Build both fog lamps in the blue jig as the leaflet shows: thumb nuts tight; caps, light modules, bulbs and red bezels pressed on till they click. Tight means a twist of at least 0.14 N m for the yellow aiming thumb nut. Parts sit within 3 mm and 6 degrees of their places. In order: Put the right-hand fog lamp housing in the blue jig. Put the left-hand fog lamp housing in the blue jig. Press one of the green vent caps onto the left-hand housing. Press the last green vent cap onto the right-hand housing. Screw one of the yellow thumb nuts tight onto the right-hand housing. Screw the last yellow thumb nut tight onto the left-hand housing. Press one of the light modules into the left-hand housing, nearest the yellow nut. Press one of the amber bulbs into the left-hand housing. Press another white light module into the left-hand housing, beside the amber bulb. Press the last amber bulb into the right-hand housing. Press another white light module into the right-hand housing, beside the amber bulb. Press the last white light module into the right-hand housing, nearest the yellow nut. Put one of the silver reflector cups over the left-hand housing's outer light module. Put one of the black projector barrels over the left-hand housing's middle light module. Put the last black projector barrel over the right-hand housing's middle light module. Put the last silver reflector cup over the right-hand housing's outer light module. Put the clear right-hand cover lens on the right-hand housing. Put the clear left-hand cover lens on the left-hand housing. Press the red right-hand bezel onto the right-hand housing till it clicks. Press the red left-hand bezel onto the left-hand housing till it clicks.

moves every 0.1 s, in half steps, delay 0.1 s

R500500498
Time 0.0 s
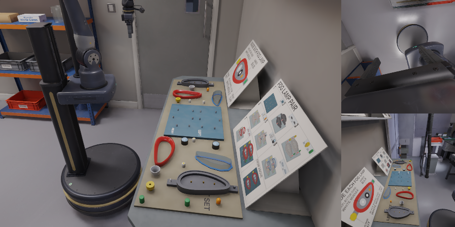C531 R440588628500600499507499400110e379514571

B501497500
B503491500
B507481500
B510471500
B513463500
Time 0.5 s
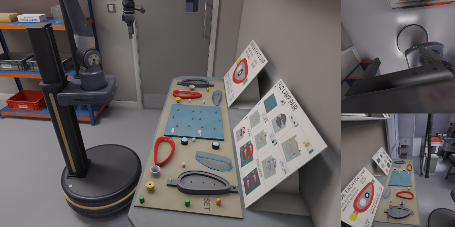C531 R442588623500600499507499400110e381514567

B516456500
B518450500
B520444500
B521440499
B522436499
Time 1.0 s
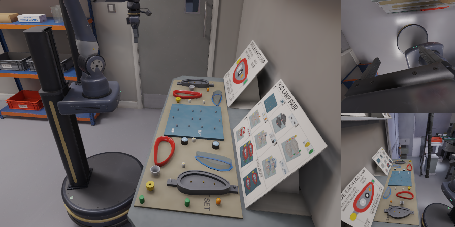C531 R453588597500600499507499400110e391514543

B523435500
B523437500
B522438500
B521441500
B519446500
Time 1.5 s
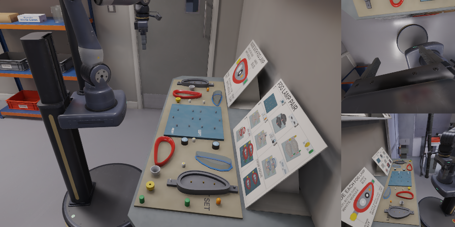C531 R468588563500600499507499400110e406514510

B517452500
B515459500
B512466500
B509475500
B505484500
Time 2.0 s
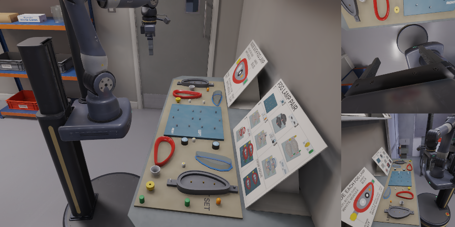C531 R478588540500600500507500400110e416514485

hold
hold
hold
hold
hold
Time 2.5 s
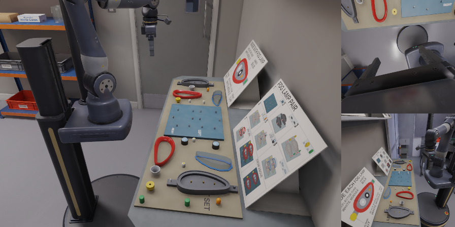C531 R479588538500600499507499400110e418514482

hold
R507506505500500500494
R518514514
R535526526500502500500
R550538538
R566552554500506500500
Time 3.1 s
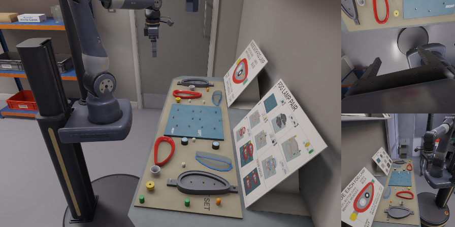C531 R483591541500600499506499400104e422513486

R577562563502510500500
R583566566502510498500
R583566566500512498500
R583566568500512498500
R583564568502512498500
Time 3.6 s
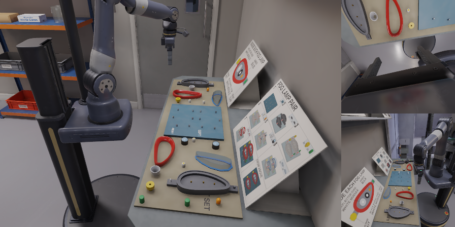C531 R503607558499600499498499400104e445518506

R583564566502512498500
R585566568502512498500
R583566568502512498500
R583564568502510498500
R581562566502510498500
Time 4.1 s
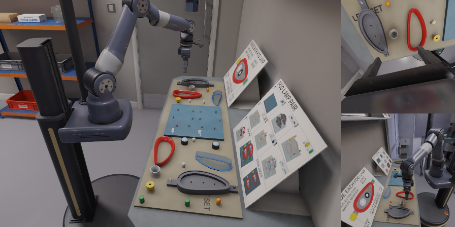C531 R526626577499600499487499401104e467534526

R577564563502508498500
R564560552502506498500
R546554538
R524542521
R507530507
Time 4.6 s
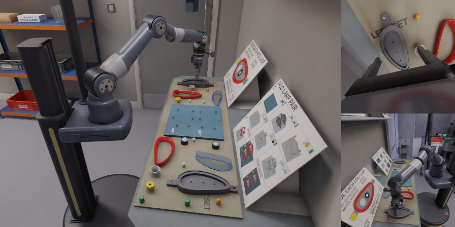C531 R544643592499600500480500402104e484558539

R500512500
R498502498
R498498498500500500500
hold
hold
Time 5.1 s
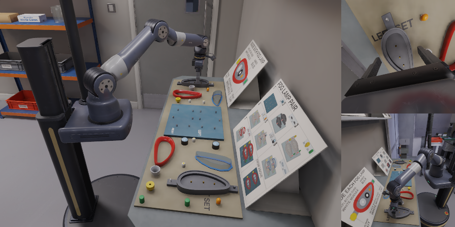C531 R545647594500600500480500402104e485562540

hold
hold
R498496498
R496494496
hold
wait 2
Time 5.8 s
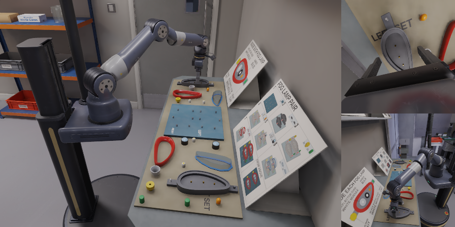C531 R545647593500600500480500402104e485561540

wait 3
R500512502
R501526506500502500500
R500530504
R498528500
R498516498
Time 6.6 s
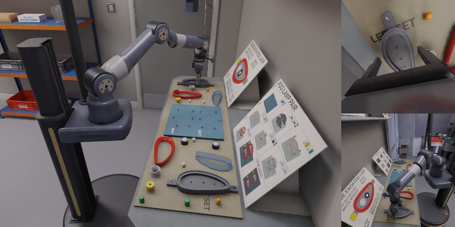C531 R545652594500600500479500402104e486564541

hold
hold
R498498498500500500468
hold
hold
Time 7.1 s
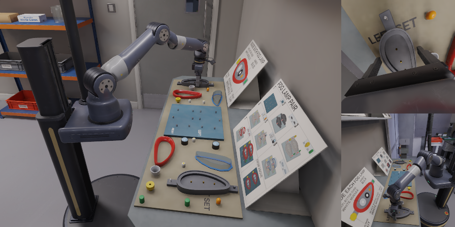C531 R545654594500600500479500402097e486565542

hold
hold
hold
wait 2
R498484498
R496470496
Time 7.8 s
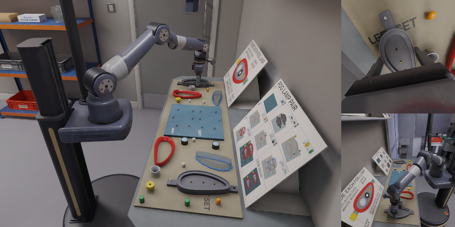C531 R545654594500600500479500402087e486565542

R494448483
R488434464500498500500
R480438429500486500500
R470458398500472500500
R464478381500454500500
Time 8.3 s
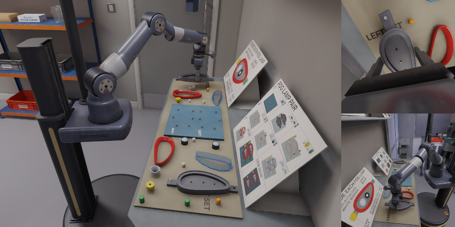C531 R542641583500600500487500401087e482553535

R462492379500442500500
R462496375498434500500
R462496375498432502500
R464498377498432502500
R464498377498432500500
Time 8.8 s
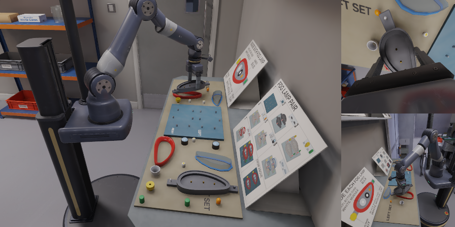C531 R532639550500600500543500410087e473533517

R462496375498430500500
R462496375498430502500
R464498377498432502500
R466498379498436500500
R466498381498448500500
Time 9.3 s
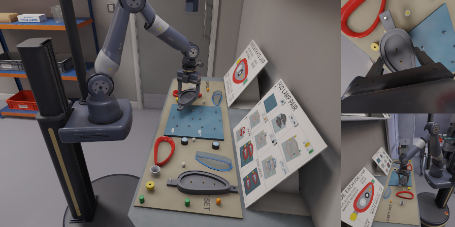C531 R523639517499600500589500455087e464524500

R468502392498464500500
R477516421498480502500
R486530450498492502500
R495534477
R499526492
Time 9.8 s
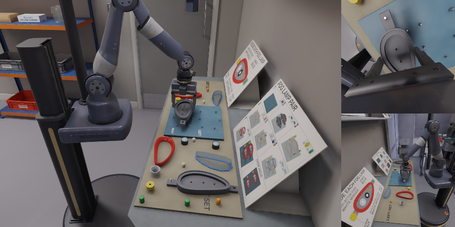C531 R516644495499600499597501477087e461521491

R500514498
hold
R498498500
hold
hold
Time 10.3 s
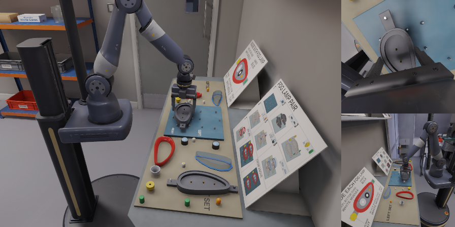C531 R516647495499600499597501477087e464522491

hold
R500498500
hold
R500500500
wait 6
R500500500500498500500
R500502500
R498504500
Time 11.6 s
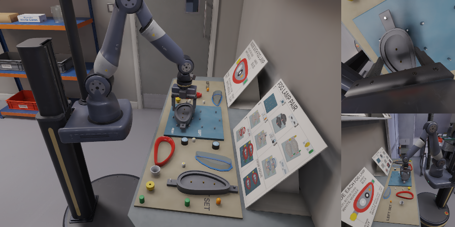C531 R517647495499600499597501478087e464523491

R498508500
R498510500
R498508500
R498506498
R500506498
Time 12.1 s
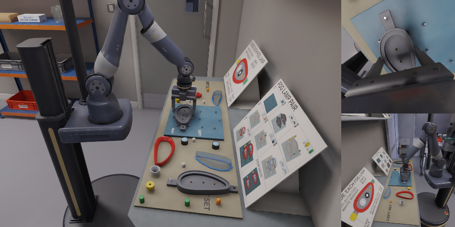C531 R517650496499600499598501478087e466524491

hold
R500500500
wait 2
R498500500502500500512
hold
R498500500500500500500
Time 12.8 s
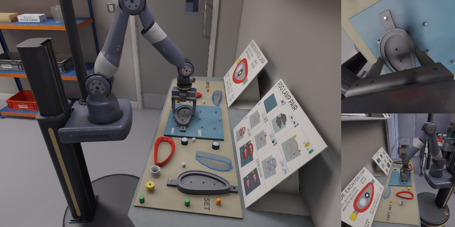C531 R517651495499600499598501478088e467524491

hold
hold
hold
R500476496
R500454486
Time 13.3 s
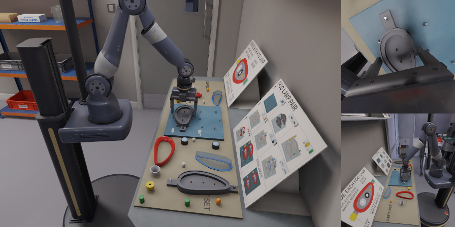C531 R516650495499600499598501478099e467524491

R499450454500504500500
R502462418500512500500
R505478388500530500500
R507492372500546500505
R507500368500554500500
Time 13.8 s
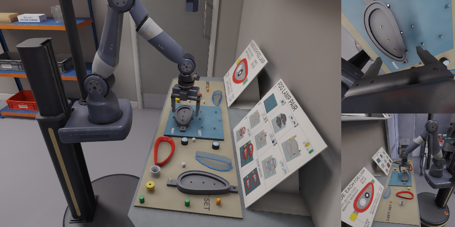C531 R518641476499600500593501463099e460521484

R505500368498560500500
R505500368498562500500
R506500366498564500500
R505500368498564500500
R505500368498564500500
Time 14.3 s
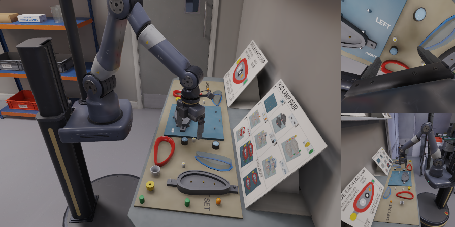C531 R520641440499600500558501419104e464524469

R506502366498564500500
R507502368498560500500
R507500368500556498500
R507502372500550498500
R504514394498532500500
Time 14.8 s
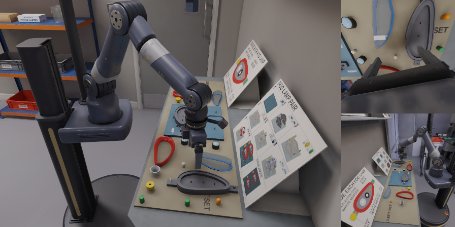C531 R522641404500600501506501400104e468533451

R503528420498516500500
R501532456
R500530484
R500516500
hold
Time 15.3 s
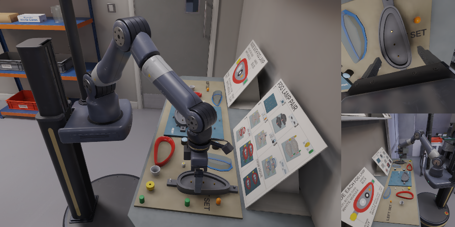C531 R522648389500600501494501400104e472543439

hold
hold
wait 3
R500498504
hold
hold
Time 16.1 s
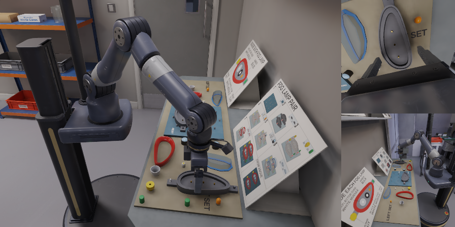C531 R523648390500600500494500400104e472543440

hold
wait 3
R498510504
R497522508
R499526506
R500524502
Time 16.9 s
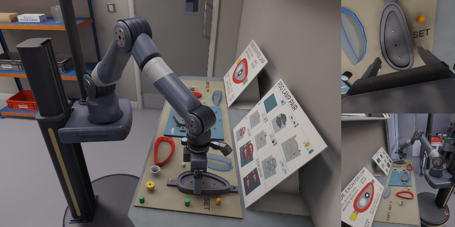C531 R522651391500600500495500400104e472544439

R500514502
R498504502
hold
R498498500500500500469
hold
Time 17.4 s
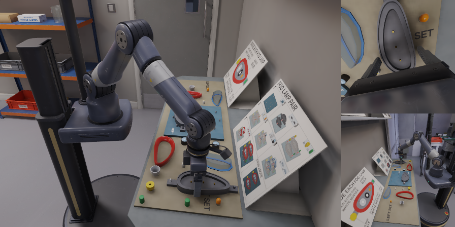C531 R522654391500600500495500400104e474545439

hold
hold
hold
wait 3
R500486502
R500472504
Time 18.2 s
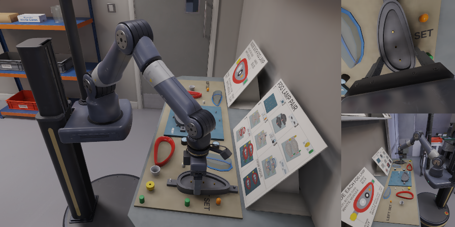C531 R522654391500600500495500400087e474545439

R502448516
R508434535500502500500
R518440571500514500500
R524460603500528500500
R528480622500546500500
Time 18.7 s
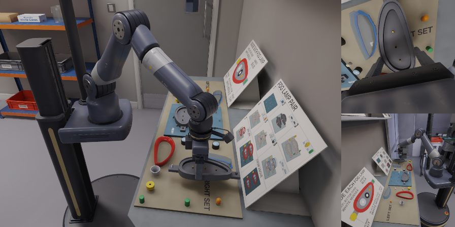C531 R525642399500600500490500400087e471538446

R530492624500560500500
R532496623502566498500
R532498627502570498500
R530498624502570498500
R530498624502570498500
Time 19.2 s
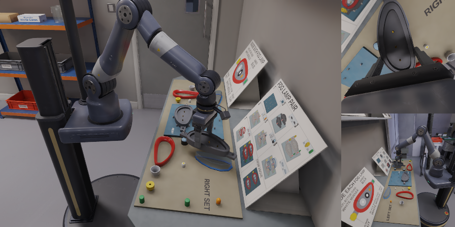C531 R533639432500600500439500421087e472531463

R530498622502570498500
R532498625502570498500
R530498622502568500500
R530498622502566500500
R529498618502554498500
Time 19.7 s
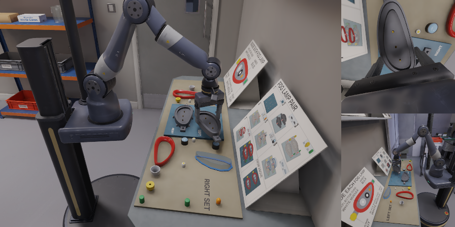C531 R541639466500600500403500474087e475529478

R526500606500538498500
R519514579500522500500
R512530550
R506532521
R500526504
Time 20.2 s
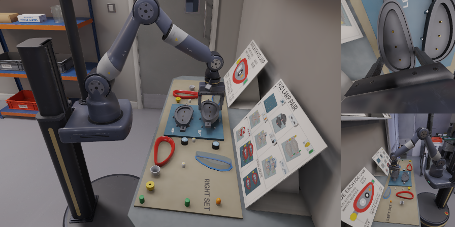C531 R548643491500600499400500505087e480533489

R498514498
R498504498
hold
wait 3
R496496498
R496496496
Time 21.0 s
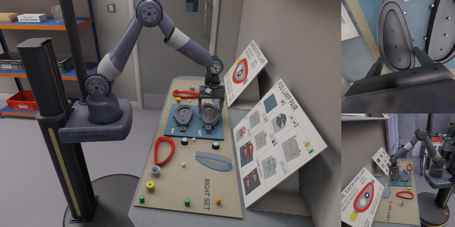C531 R548647491500600500400501505087e482534489

hold
hold
R498498500
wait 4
R500502500
R500504500
R500506500
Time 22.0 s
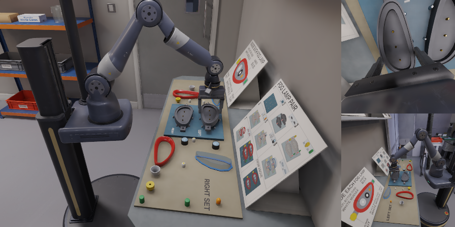C531 R548647491500600500400500505087e482534489

R498508500
R498508500
R498508498
R498508498
R496506500
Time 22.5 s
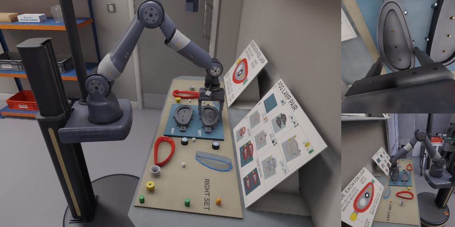C531 R548650491501600500400501505087e484535489

R498502500
hold
hold
R498500500500502498512
hold
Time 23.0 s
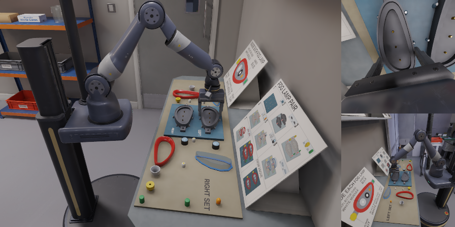C531 R548651491500600500400500505087e484536489

hold
hold
hold
hold
R498486498
R496472496
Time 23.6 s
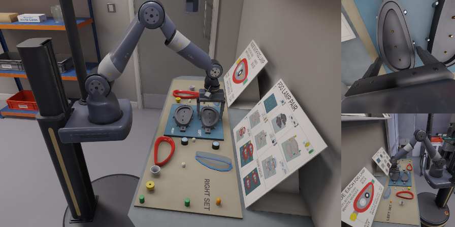C531 R548651491501600500400501506099e484536489

R493458477
R485452452
R476464417
R466484391500500500460
R464494377500500502460
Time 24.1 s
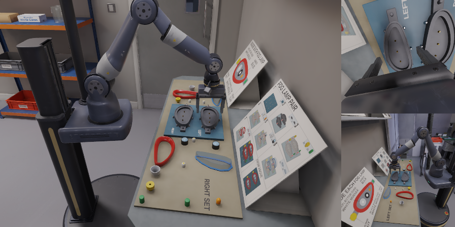C531 R545642481501600500400501506099e478531484

R464498377500502502460
R462498375500502500460
R462498375500502500460
R462500375498500500460
R462500375498500500500
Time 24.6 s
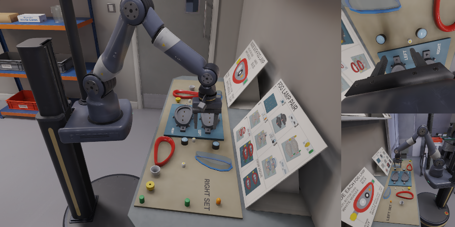C531 R535641448500600501400500507061e473529470

R462498375498502500500
R464500375
R462500375
R464500377498502502500
R464500379
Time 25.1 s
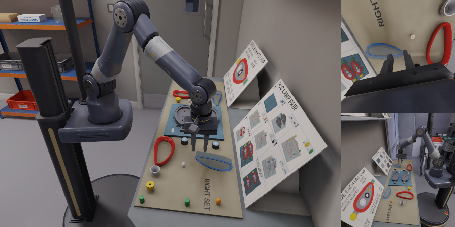C531 R526641413501600501400501508030e470533454

R464500377
R464498377
R465502383500502500500
R469514402
R476528427
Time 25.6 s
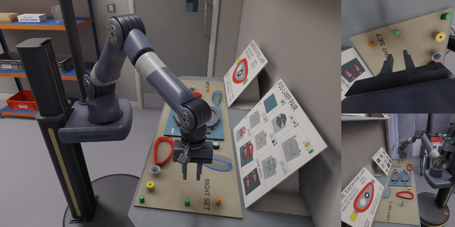C531 R516641380500600501400500509030e468543436

R488532462
R495528487
R500514502
R500504504498500500500
hold
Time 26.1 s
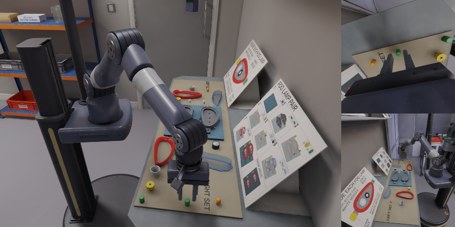C531 R513648370500600501400500510030e468550429

hold
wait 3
R500498504
hold
R500498502
hold
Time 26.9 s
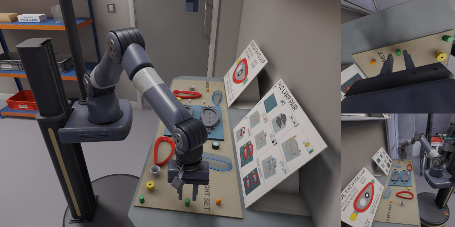C531 R514648370500600500400500510030e468549429

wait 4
R500512504
R499526508
R499532508
R500530504
R500518502
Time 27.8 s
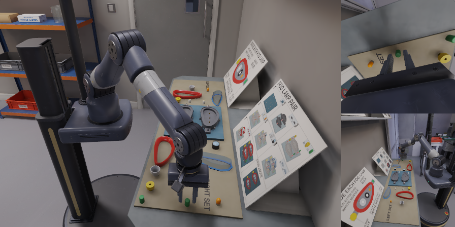C531 R514653371500600500400500510030e469551429

hold
hold
R498498502500500500478
hold
hold
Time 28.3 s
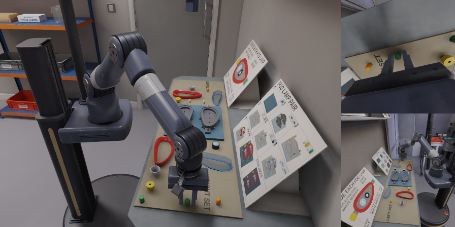C531 R514655371500600500400500510022e470552428

hold
hold
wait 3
R500486500
R500472504
R504448517
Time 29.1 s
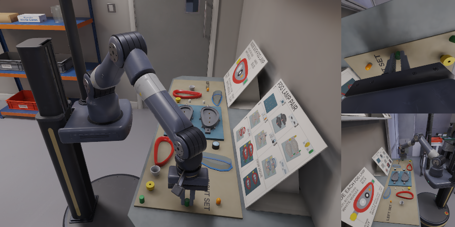C531 R514655371500600500400500510015e469552428

R508434535
R520438567
R531456600
R536476619500502500500
R538490625
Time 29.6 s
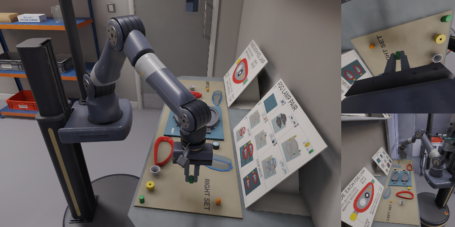C531 R518641385500600500400500510015e468541439

R536498623502502500500
R538498623
R538498623502502500500
R538498623
R536500621500502498500
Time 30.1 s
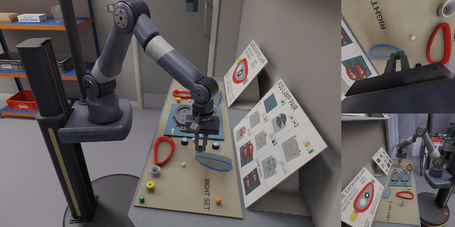C531 R529639419500600500401500512015e471532457

R536500623500502498500
R536498621502502500500
R537500617502502500500
R529508594
R520516569
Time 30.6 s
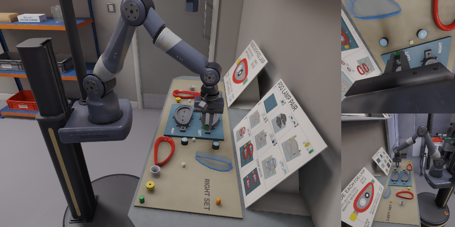C531 R539640452500600499401500513015e474530472

R510524537
R503526510
R500516500
hold
hold
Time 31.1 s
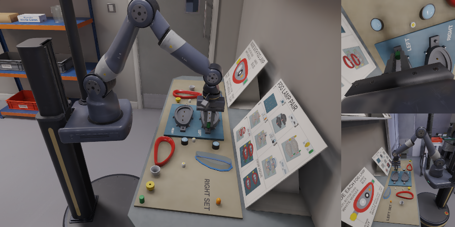C531 R542645461500600500401500514015e478532475

hold
hold
R498498498
hold
R498500498
hold
hold
R498498500
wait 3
